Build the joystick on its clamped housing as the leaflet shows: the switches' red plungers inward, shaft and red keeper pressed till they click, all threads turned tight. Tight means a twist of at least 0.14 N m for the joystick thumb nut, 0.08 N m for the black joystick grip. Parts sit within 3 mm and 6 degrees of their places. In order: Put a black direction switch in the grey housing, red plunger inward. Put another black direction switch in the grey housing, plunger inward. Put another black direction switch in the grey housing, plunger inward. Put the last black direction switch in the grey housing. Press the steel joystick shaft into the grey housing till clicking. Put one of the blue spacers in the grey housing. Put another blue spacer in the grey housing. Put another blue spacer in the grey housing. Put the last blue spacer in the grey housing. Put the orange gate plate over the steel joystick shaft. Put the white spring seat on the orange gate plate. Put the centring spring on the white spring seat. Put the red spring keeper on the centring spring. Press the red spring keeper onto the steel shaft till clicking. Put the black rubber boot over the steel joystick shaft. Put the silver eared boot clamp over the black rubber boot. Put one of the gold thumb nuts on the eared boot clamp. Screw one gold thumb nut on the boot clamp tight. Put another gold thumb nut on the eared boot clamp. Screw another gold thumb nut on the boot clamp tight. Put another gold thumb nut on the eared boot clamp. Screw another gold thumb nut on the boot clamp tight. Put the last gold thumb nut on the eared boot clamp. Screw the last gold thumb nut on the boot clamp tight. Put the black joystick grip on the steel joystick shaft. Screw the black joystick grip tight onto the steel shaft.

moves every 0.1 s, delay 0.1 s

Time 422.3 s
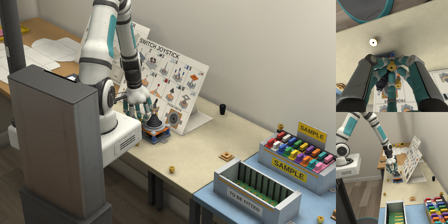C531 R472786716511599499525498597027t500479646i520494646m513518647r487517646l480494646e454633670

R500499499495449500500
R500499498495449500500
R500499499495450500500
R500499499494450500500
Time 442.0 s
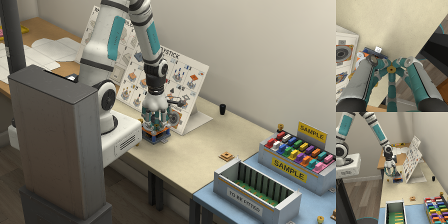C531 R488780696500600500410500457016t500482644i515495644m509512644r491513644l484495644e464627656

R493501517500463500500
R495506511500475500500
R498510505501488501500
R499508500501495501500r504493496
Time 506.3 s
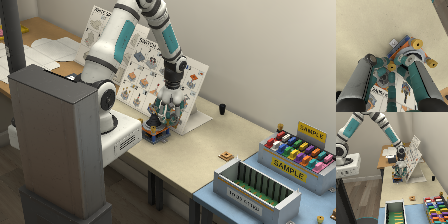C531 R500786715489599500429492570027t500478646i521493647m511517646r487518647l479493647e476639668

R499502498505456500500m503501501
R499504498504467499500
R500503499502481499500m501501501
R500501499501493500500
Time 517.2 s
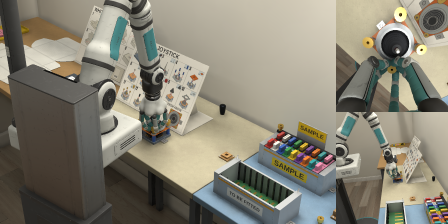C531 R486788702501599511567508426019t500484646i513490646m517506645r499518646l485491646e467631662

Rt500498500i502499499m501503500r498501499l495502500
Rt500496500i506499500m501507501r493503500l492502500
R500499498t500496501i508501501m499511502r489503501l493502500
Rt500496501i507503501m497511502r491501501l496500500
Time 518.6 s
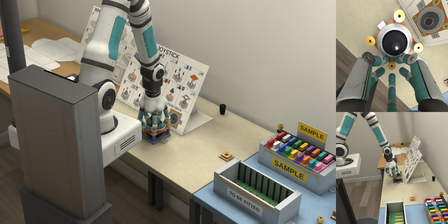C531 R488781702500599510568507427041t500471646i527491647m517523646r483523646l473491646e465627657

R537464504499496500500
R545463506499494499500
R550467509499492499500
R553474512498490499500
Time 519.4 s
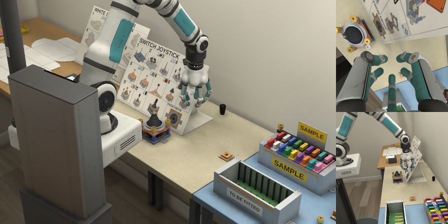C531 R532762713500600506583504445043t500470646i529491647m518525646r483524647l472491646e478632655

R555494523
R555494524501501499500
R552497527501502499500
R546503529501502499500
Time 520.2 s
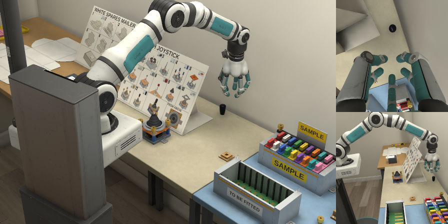C531 R567769739500600505584503445043t500470646i529491647m518525646r483524647l472491646e499664672

R490531528501498499500
R488531526501497499500
R488531525500498499500
R488530524500498500500
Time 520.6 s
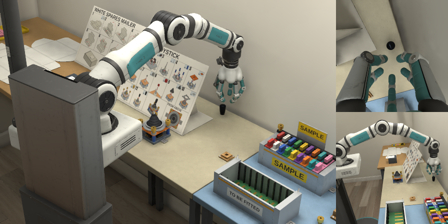C531 R562783751501600505585502448043t500470646i529491647m518525646r483524647l472491646e499678680

R491524516
R495516508
R498507503
hold
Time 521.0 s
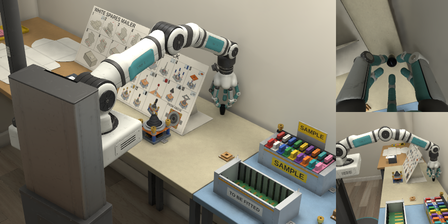C531 R560792757500600505586502449043t500470646i529491647m518525646r483524647l472491646e499686683

hold
R500499498
R500500498500499500500t500501500i498501500m499499500r501499500l501501500
R499504500t500504500i496501500m497496500r502497500l504501500
R498508501500499499500
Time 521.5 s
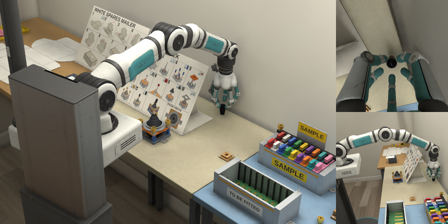C531 R560792757500600505586502449043t500471646i528491647m518524646r483523647l472491646e499687683

R498511501t500502499i496501498m499498499r502498499l503501499
R499511500t500507497i488504495m494492496r507491496l510504496
R500506499t500501499i497501499m499498499r501498499l502501499
Rt500506498i491503496m494492496r505492496l509503496
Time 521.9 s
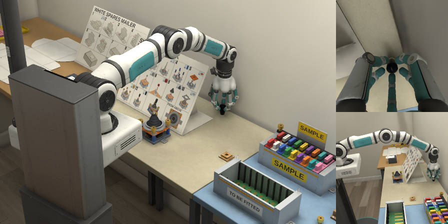C531 R559797757501600505587502450029t500477645i520493644m513518644r487518645l479493645e499690684

Rt500510495i486505492m491488492r509488492l514504492
Rt500512495i484505491m490487492r510486491l516505491
R500499499t500495503i507498503m504506504r496505503l494498503
Ri505498503m504505504r497504503l495499503
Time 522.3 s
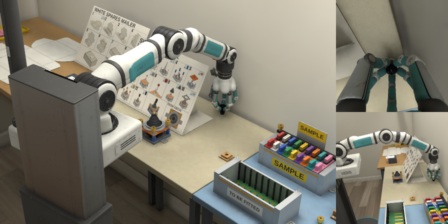C531 R559797757501600505587502450022t500480644i518494644m511515643r489516644l481493644e499690684

Rt500499500i499500500m500500501r500499500l501501500
Rt500506497i491503496m495493496r505493496l509503496
Rt500508497i488504495m493491495r507491495l511504495
Rt500497502i503499502m502503502r498503502l496499502
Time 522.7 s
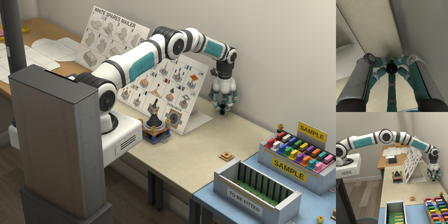C531 R559797758501600505587502450024t500479645i519494645m511516644r488516644l481494645e499690684

Rt500498501i499500500m500500501r500500501l500500501
Rt500502499i494502497m497496498r503496498l505502498
Rt500506497i490503495m494492495r506492495l510503495
hold
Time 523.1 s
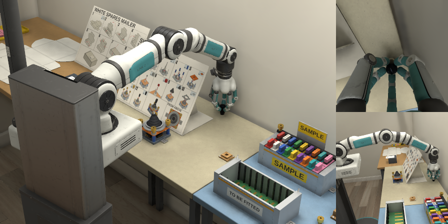C531 R559797757501600505587502450024t500478645i519494645m511515645r488516645l480494645e499690684

hold
R500497499
R500491499
R499482498500499500500l508503496
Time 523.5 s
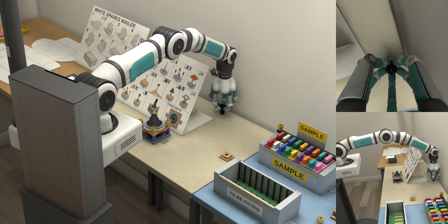C531 R559797758501600505587502450023t500479645i519494645m511515644r489516644l481493645e499690684

R499467497500498500500
R499453497500497500500r504494497
R499445496500497500500
R498443495500496500500
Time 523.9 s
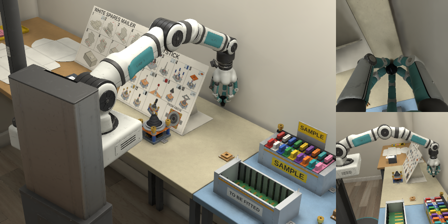C531 R559781757501600505588501453023t500479645i519494645m511515644r489516645l481493645e497676681

R497443495500495500500
R496443494499495500500
R495443494499494500500
R494443493500493500500
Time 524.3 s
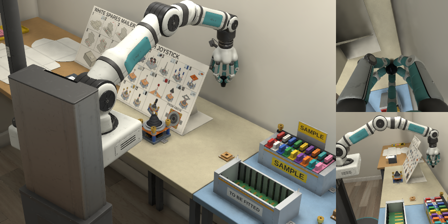C531 R558756755501600505591501459023t500479645i519494645m511515644r489516645l481493645e493662677

R492443491500492500500
R490444490499491500500
R486446488499488500500
R481451485500484499500m496495497
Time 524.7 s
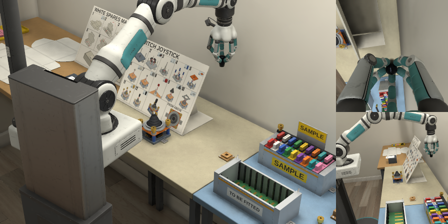C531 R554731752501600505596500472023t500479645i519494645m511515644r489516645l481493645e487649671

R473461479500478499500l508504496
R465474474499473499500
R460495473499471499500
R459513473498469499500l508503496
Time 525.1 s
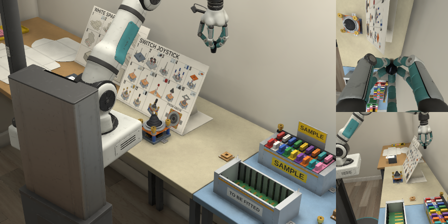C531 R541717743502600505600498508023t500479645i518494645m511515644r489516645l481494645e475633660

R461521475498465499500
R464521477499461498500
R467518480499457498500
R470515482498454498500
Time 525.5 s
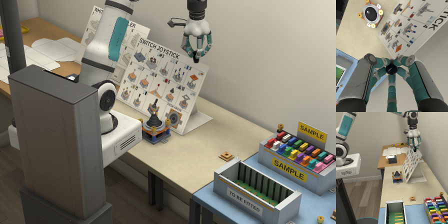C531 R524726732502600504580496559023t500479645i518494645m511515644r489516645l481494645e466625652

R475512485498452498500
R478510488498451499500
R482508490498451499500
R484507491498451499500
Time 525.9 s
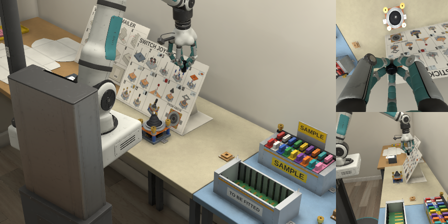C531 R513731727503600503520497598023t500479645i518494645m511515644r489516645l481494645e461623648

R486504492498451498500
R488503494498451498500
R489503495498451499500
R490503495498451499500
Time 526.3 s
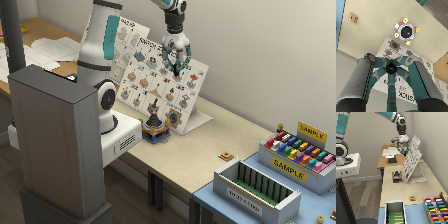C531 R507734724503600502447500585023t500479645i518494645m511515644r489516645l481494645e459622646

R490504495498452499500
R489505495498453499500
R489508494498455499500
R489509494498456499500
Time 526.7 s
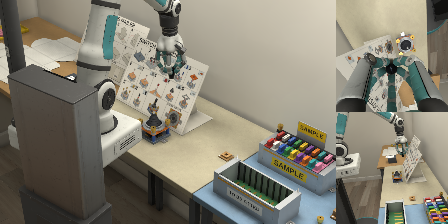C531 R503736723504600501407503537023t500479645i518494645m511515644r489516645l481494645e457621646

R488511494498457499500
R488514494498459499500i491503495
R487519493498461500500
R486522492498464500500
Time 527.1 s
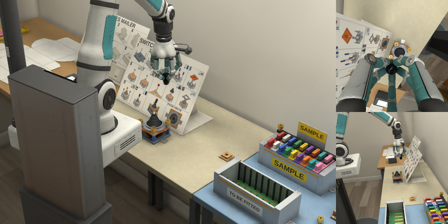C531 R497741721505600501404505473023t500479645i518494645m511515644r489516645l481494645e456621646

R486527491498469500500
R485531491499474500500
R485532491499477500500
R487531491499479500500
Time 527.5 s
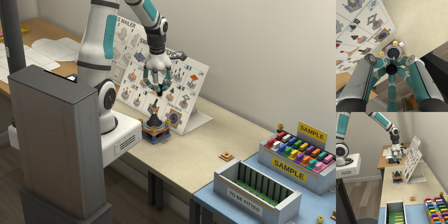C531 R490756718505600500431503428023t500479645i518494645m511515644r489516645l481494645e457623651

R490525493500484500500
R494517495500491500500
R498508497i492502496
R500502498500499500500
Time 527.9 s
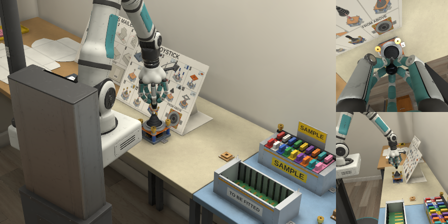C531 R486766716505600499447502415023t500479645i518494645m511515644r489516645l481494645e458625655

Rm497495497
hold
hold
R501501498501500501500
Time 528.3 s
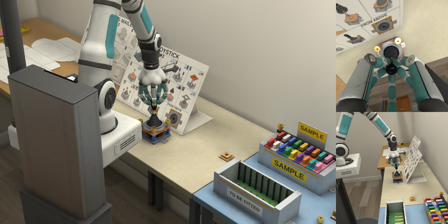C531 R486766715505600499448502415023t500479645i518494645m511515644r489516645l481494645e458625655

R502503498501500502500r504493496
R501504498
R500504499
R500505499
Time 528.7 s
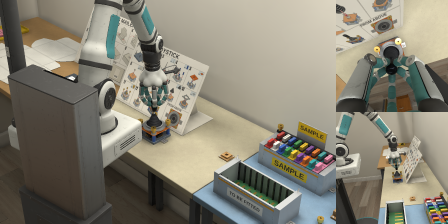C531 R486768715503600500448502415023t500479645i518494645m511515644r489516645l481494645e459626657

R500505498
R500503498
R500501498
R501500499
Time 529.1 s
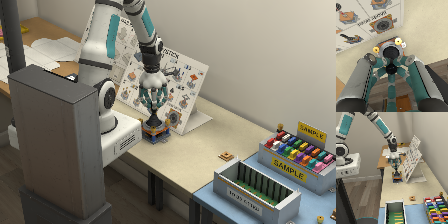C531 R486770715503600500448502415023t500479645i518494645m511515644r489516645l480494645e459627658

hold
hold
R500499499501514501500
R500499499501529501500
R500499499501541501500
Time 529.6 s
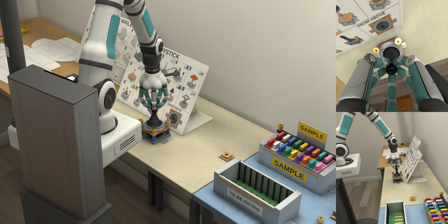C531 R486770715502600500436502424023t500479645i518494645m511515644r489516645l480494645e460627658

R500499499501549502500i492503496
R500500499501552502500
R500500499500552501500
R500499499500553501500m496496497
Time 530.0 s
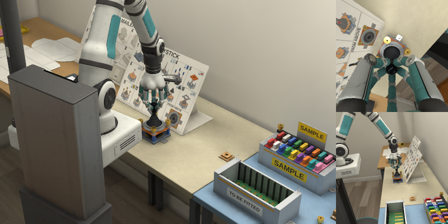C531 R486770715501600500401501486023t500479645i518494645m511515644r489516645l480494645e460627658

R500499499500553501500
R501500499500553500500
R501500499500552500500
R500499498501552500500
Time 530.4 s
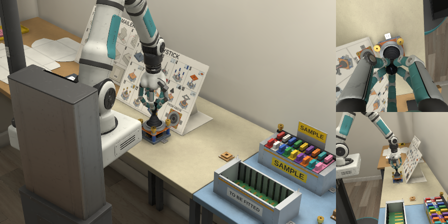C531 R486770716500600500421500562023t500479645i518494645m511515644r489516645l481494645e460627658

R501499498501553500500
R501499498500553500500
R500499498500553501500
R500499498500553500500
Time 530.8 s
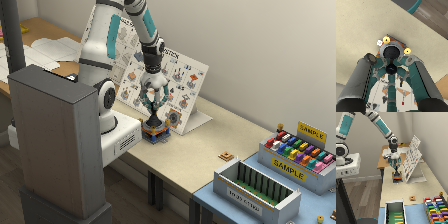C531 R486770716500600500490500599023t500480645i518494645m511516644r489516645l481494645e460627658

R500499498500552500500
R500499498500552500500
R500499498501553500500
R500499498501553500500
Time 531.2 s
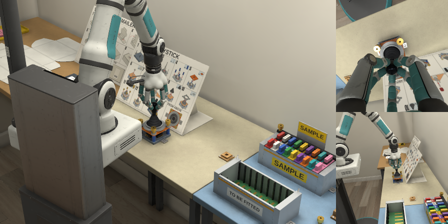C531 R486770716500600500564500577023t500480645i518494645m511516644r489516645l481494645e460627658

R500499498500553500500
R500499498500553500500
R500499498500552500500
R500499498500552501500
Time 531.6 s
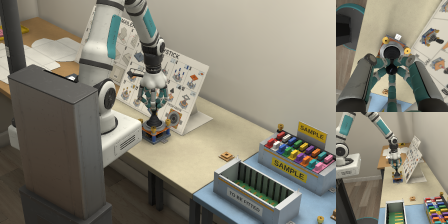C531 R486770716500600500600500507023t500480645i518494645m511516644r489516645l481494645e460627658

R500499498500553501500
R500499498500553500500
R499499498500552500500
R499499498500552500500
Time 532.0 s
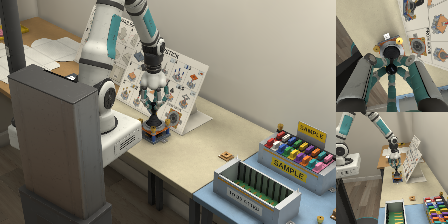C531 R486770715500600500574500433023t500480645i518494645m511516644r489516645l481494645e460627658

R500499498500553500500
R499499499500553500500
R499499499500546500500
R500499499500536500500r503492496
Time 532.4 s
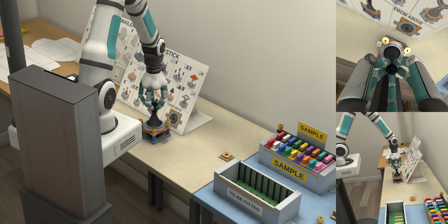C531 R486770715500600500505500400023t500480645i519494645m511515644r489516645l481494645e460627658

R500499499500523500500
hold
hold
Rt500503499i492502496m496496498
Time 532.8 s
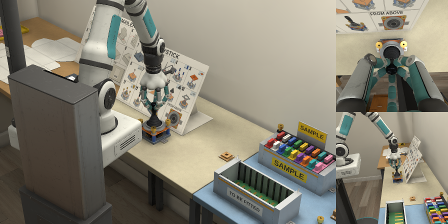C531 R486770715500600500477500403023t500480645i518494645m511516644r489516645l481494645e460627658

Rt500501499i496501498m498498499r502497498l503501498
Rt500499500i500500501m501500500r500501500l499500500
Ri501500500
Rt500499500m501501500r499500500
Rt500499500i501500500r499500500l499500500
Rt500498500i502499500m501502500r498501500l498499500
Rt500499500
hold
R500499498500488500500t500498500i502499500m501502500r499502500l498499500
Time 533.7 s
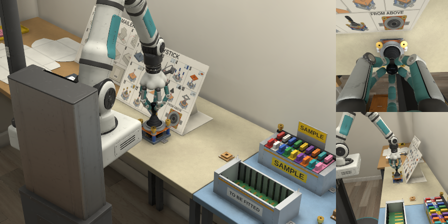C531 R486770716500600500478500403030t500477645i522493645m513518645r487518645l478493645e460627658

R500499498500471500500t500497501i503499501m502503501r498503501l497499501
R500499499500458500500i503499501r498503501
R500499499500452500500t500498501i503499501m502503501l498499501
R500499499500449500500
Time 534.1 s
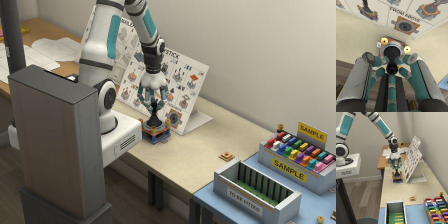C531 R486770715500600500534500406036t500474646i525492646m515521646r485521646l475492646e460627658

R500499498500448500500t500499501m501501501r499501501
R501499498500448500500
R501499499500448500500l499500500
R500499499500448500500
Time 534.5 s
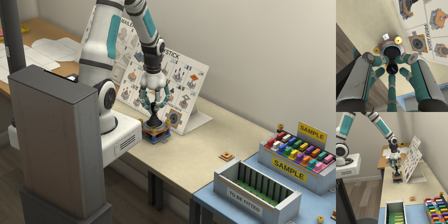C531 R486770715500600500591500458038t500473647i526492646m516522647r484522647l475492646e460627658

R500499499500448500500
R500499499500448500500
R500499499500448500500
R500499498500448500500
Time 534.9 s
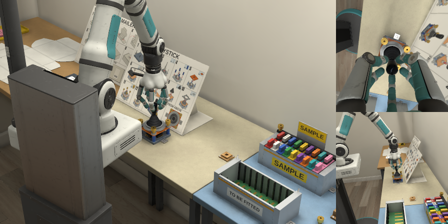C531 R486770716500600500593500536038t500473647i526492646m516522647r484522647l474492646e460627658

R500499498500449500500
R501499499500449500500
R501500499500448500500
R500500499500448500500
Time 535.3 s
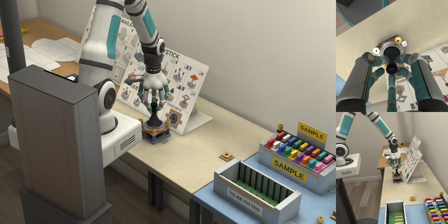C531 R486770715500600500541500591038t500473647i526492646m516522647r484522647l474492646e460627658

R500499498500448500500
R500499498500448500500
R500499499500448500500
R500499499500448500500
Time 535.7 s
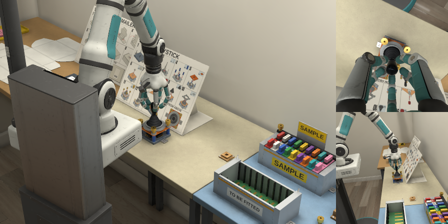C531 R486770715500600500464500593038t500473647i526492646m516522647r484522647l474492646e460627658

R500499499500448500500
R500499498500448499500
R501499498500449499500
R500499499500455500500
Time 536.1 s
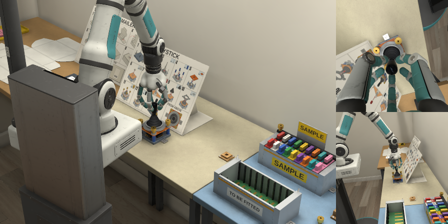C531 R486770715500600500408500540038t500473647i526492646m516522647r484522647l474492646e460627658

R500499499500463500500
R500499499500476500500
hold
hold
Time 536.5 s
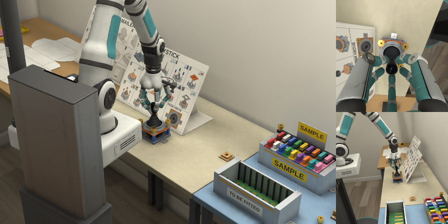C531 R486770715500600500400500504038t500473647i526492646m516522647r484522647l474492646e460627658

Rt500501500r501499500
Rt500504500i497501501m497497500r503496500l503501501
Rt500505500i496501501m497496500r503495500l504501501
Rt500505500i495501500m497496500r503495500l505501500
Rt500505500i494501500m497495500r504495500l506502500
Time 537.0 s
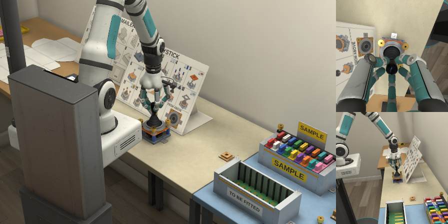C531 R486770715500600500400500504029t500478647i523493647m514519647r487518647l477493647e460627658

Rt500505500i494502500m497496500r504495500l506502500
Rt500501500i495502500m497495500r504495500l505502500
Rt500502499i498501499m499498499r502498499l502501499
Rt500505497i493502496m496495496r505494495l507502496
Rt500509496i489504494m494491494r507490493l511504494
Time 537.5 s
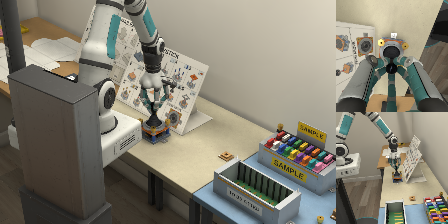C531 R486770715500600500400500504024t500479647i520494648m512516647r489516648l480494648e460627658

Rt500510495i487504493m492489493r509488492l513504493
R500499498501510500500m493490494r508489493
R500499498501525500500
R500499498500538500500
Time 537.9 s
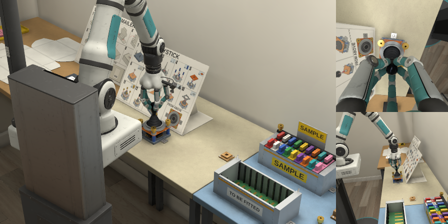C531 R486770715500600500401500510022t500480647i518494647m511515646r489515647l481494647e460627658

R500499499500547501500
R500499499500551501500
R500499498500552500500
R500499498500552500500
